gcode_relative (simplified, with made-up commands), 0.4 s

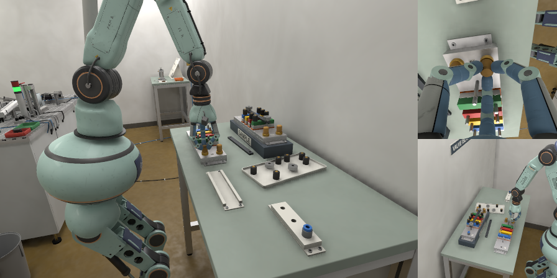R 294 -96 63, 0 0 -100, -79 62 0, 14, tips 0 -16 146, 13 7 146, -13 7 146. Base. Camera 125 -886 390, 22 91 -35, 97 -25 -4

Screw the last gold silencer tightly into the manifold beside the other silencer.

G91 G1 X0.0 Y-0.3 Z0.5 A0.0 B0.0 C-6.8 S0.1
